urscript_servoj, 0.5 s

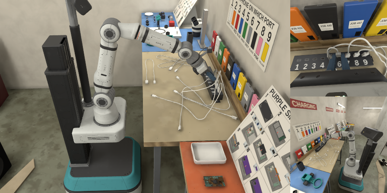R joints 5 6 105 8 24 -11, 653 -43 66, 71 -1 -71, 0 -100 1, 15. Torso joints 208. Base. Camera 280 -1175 772, 1 81 -59, 100 -2 -1
servoj([0.0934, 0.1030, 1.8349, 0.1376, 0.4259, -0.1952])
rq_move(221)
set_torso([0.208])
set_base([0.000, 0.000, 0.0000])

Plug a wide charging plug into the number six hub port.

servoj([0.0932, 0.1144, 1.8609, 0.1492, 0.3892, -0.2077])
rq_move(255)
set_base([0.000, 0.000, 0.0001])
